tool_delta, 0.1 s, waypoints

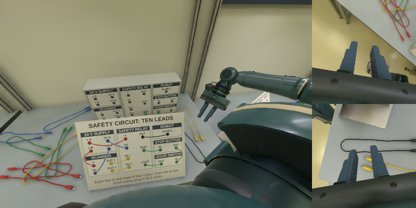R 223 393 370, -42 85 -33, -60 1 80, 24. L -519 214 -87, -26 90 35, 80 0 60, 25. Base. Head -37 40. Camera 588, 0 64 77, 100 0 0

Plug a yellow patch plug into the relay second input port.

R480505518517498471500 L500500501500500500500 B500500500
